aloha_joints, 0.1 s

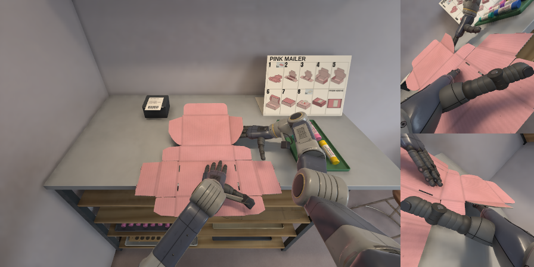R joints 15 66 5 15 47 -81 -94, 670 -209 839, 8 22 -97, 35 91 24, 96, tips 122 1 31, 28 140 101, 4 154 102, -18 145 98, -39 125 84. L joints -41 17 -1 96 -20 -75 27, 459 -64 829, 10 -2 -100, -97 24 -10, 96, tips 122 -2 32, 27 -145 95, 5 -159 95, -18 -146 95, -39 -124 85. Torso joints 559. Base. Head 0 42. Camera 117 -1 1427, 74 0 -67, 0 -100 0
[-0.720, 0.303, -0.022, 1.676, -0.342, -1.313, 0.477, 1.00, 0.122, -0.002, 0.032, 0.027, -0.145, 0.095, 0.005, -0.159, 0.095, -0.018, -0.146, 0.095, -0.039, -0.124, 0.085, 0.262, 1.161, 0.081, 0.256, 0.822, -1.410, -1.639, 1.00, 0.122, 0.001, 0.031, 0.028, 0.140, 0.101, 0.004, 0.154, 0.102, -0.018, 0.145, 0.098, -0.039, 0.125, 0.084, 0.559, 0.000, 0.000, 0.000, 0.002, 0.734]

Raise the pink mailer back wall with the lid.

[-0.715, 0.298, -0.019, 1.643, -0.323, -1.299, 0.475, 1.00, 0.122, 0.000, 0.031, 0.029, -0.139, 0.101, 0.004, -0.156, 0.099, -0.016, -0.137, 0.106, -0.039, -0.124, 0.085, 0.263, 1.163, 0.083, 0.254, 0.825, -1.412, -1.641, 1.00, 0.122, 0.001, 0.031, 0.028, 0.144, 0.096, 0.004, 0.154, 0.102, -0.017, 0.145, 0.097, -0.039, 0.125, 0.083, 0.559, 0.000, 0.000, 0.000, 0.003, 0.736]
